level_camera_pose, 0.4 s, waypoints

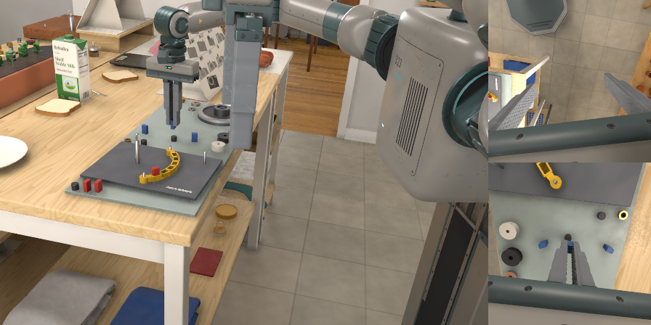R -156 497 1204, 1 100 0, -96 1 29, 9. L 5 212 546, 0 100 0, 9 0 -100, 128. Base. Camera 565, 3 45 89, 100 -7 0
R461624551501600500404501529009 L501553386500600500509500400128 B500500500

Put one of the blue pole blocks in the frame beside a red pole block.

R463618506509600500416507554000
